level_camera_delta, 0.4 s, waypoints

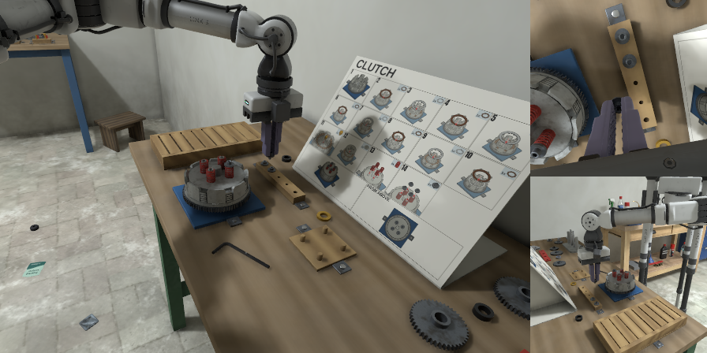R 26 298 623, 0 100 0, 91 0 41, 8. Base. Camera 392, 3 51 86, 100 -5 0

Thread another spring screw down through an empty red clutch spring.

R441464478500465501492
